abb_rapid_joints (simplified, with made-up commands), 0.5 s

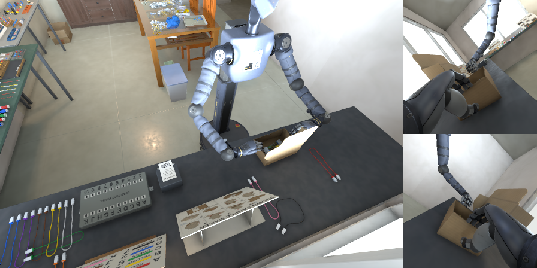R joints 35 38 -49 66 137 -69 -104, 508 -138 70, 3 67 -74, 0 74 67, 39, tips 16 20 124, 21 73 126, 4 75 125, -13 75 122, -28 76 109. L joints 26 28 -19 62 113 -85 -97, 507 162 67, 2 -68 -74, 0 74 -68, 45, tips 15 -20 125, 21 -79 126, 4 -81 125, -12 -75 122, -28 -77 109. Torso joints 729. Base. Camera 928 -694 1012, -55 25 -80, 39 92 2
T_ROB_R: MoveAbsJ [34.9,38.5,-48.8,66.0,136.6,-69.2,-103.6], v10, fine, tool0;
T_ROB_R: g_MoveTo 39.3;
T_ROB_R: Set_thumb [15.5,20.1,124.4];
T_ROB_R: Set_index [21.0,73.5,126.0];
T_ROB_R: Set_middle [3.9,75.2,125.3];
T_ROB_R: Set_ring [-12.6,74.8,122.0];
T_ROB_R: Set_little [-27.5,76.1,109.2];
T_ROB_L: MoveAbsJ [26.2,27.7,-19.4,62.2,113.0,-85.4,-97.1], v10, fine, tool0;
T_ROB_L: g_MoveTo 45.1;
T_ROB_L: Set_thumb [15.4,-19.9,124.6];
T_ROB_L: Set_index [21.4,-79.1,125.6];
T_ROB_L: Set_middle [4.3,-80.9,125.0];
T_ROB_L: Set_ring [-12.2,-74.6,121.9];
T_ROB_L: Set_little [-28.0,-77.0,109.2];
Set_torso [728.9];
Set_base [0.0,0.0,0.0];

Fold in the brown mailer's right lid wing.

T_ROB_R: MoveAbsJ [38.9,43.9,-51.9,71.5,135.4,-66.9,-92.0], v80, fine, tool0;
T_ROB_R: g_MoveTo 27.6;
T_ROB_R: Set_thumb [15.4,20.2,124.3];
T_ROB_R: Set_index [21.0,73.4,125.1];
T_ROB_R: Set_middle [5.3,55.9,120.7];
T_ROB_R: Set_ring [-12.6,74.6,122.0];
T_ROB_R: Set_little [-27.5,76.0,109.2];
T_ROB_L: MoveAbsJ [26.6,27.3,-20.9,61.1,110.8,-84.4,-96.6], v30, fine, tool0;
T_ROB_L: g_MoveTo 27.6;
T_ROB_L: Set_thumb [15.5,-19.9,124.6];
T_ROB_L: Set_index [21.1,-65.3,123.7];
T_ROB_L: Set_middle [3.9,-61.7,124.4];
T_ROB_L: Set_little [-27.9,-77.1,109.2];
Set_torso [726.8];
